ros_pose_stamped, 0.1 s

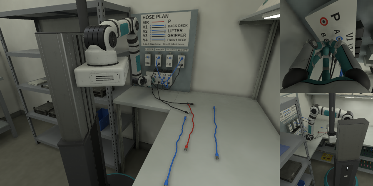R 353 636 101, 55 78 -30, 83 -49 26, 4, tips 0 -14 148, 12 -4 147, 8 11 147, -1 -2 139, -13 8 145. Base. Camera 224 -713 530, 1 93 -37, 100 -2 -2
pose: {position: {x: 0.3525, y: 0.6365, z: 0.1012}, orientation: {x: -0.658, y: -0.465, z: -0.558, w: 0.198}}
gripper: {position: 0.0040}
thumb: {thumb_x: 0.0000, thumb_y: -0.0142, thumb_z: 0.1475}
index: {index_x: 0.0122, index_y: -0.0041, index_z: 0.1468}
middle: {middle_x: 0.0079, middle_y: 0.0108, middle_z: 0.1469}
ring: {ring_x: -0.0007, ring_y: -0.0023, ring_z: 0.1385}
little: {little_x: -0.0133, little_y: 0.0080, little_z: 0.1452}
base: {forward: 0.0000, left: 0.0000, turn_left: 0.000}

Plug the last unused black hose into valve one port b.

pose: {position: {x: 0.3524, y: 0.6352, z: 0.1014}, orientation: {x: -0.657, y: -0.466, z: -0.559, w: 0.198}}
gripper: {position: 0.0077}
thumb: {thumb_x: 0.0000, thumb_y: -0.0129, thumb_z: 0.1472}
index: {index_x: 0.0115, index_y: -0.0042, index_z: 0.1463}
middle: {middle_x: 0.0074, middle_y: 0.0101, middle_z: 0.1468}
ring: {ring_x: -0.0063, ring_y: 0.0083, ring_z: 0.1456}
little: {little_x: -0.0130, little_y: 0.0003, little_z: 0.1463}
base: {forward: -0.0001, left: -0.0002, turn_left: 0.000}
